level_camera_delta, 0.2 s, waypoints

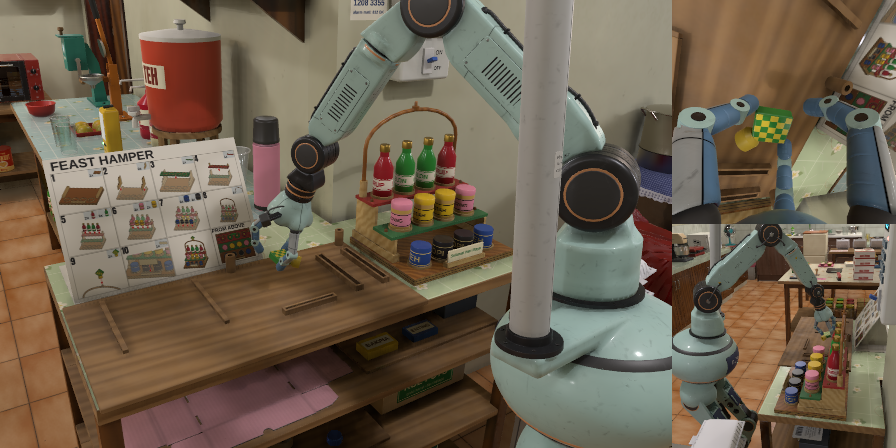R -113 549 1104, -33 93 13, -41 -27 87, 57, tips 0 -38 147, 27 16 145, -34 20 147. Base. Camera 634, 1 40 92, 100 -3 0

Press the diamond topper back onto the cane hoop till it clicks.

R498492501504507516485t500506499i500500500m506492499 B500500500
